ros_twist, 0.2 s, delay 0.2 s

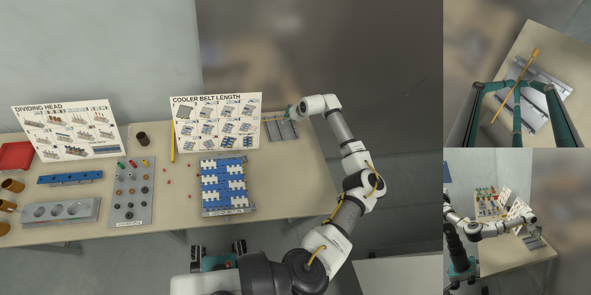R 743 -431 55, 45 1 -89, -89 -3 -45, 2, tips 0 -11 199, 4 2 200, -5 3 200. Base. Head -6 60. Camera 70 -17 993, 49 -5 -87, -10 -99 -1

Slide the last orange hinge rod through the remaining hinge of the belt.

twist: {linear: {x: -0.223, y: 0.016, z: 0.002}, angular: {x: 0.02, y: 0.35, z: -0.05}}
gripper: {position: 0.000}
thumb: {thumb_x: 0.000, thumb_y: 0.000, thumb_z: 0.000}
index: {index_x: 0.000, index_y: 0.000, index_z: 0.000}
middle: {middle_x: 0.000, middle_y: 0.000, middle_z: 0.000}
cmd_vel: {linear: {x: 0.000, y: 0.000}, angular: {z: 0.00}}
head: {pan: 0.00, tilt: 0.00}
